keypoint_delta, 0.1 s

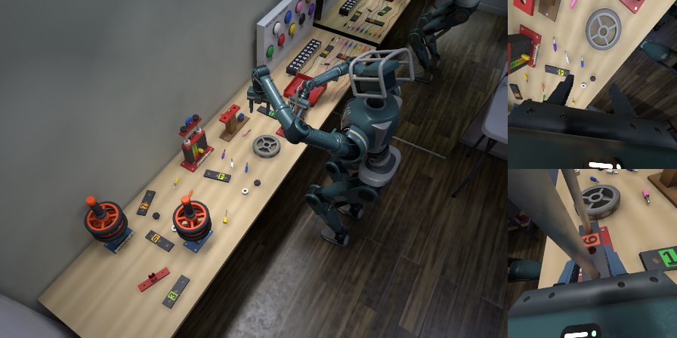R 204 1460 1418, -46 53 -72, -84 1 54, 44. L 13 1174 1184, -3 100 -9, 97 1 -26, 66. Base. Camera 1521, -1 81 59, 100 1 0

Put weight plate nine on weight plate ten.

R500499499515500491485500511 L500500500500500500500500500 B500500500
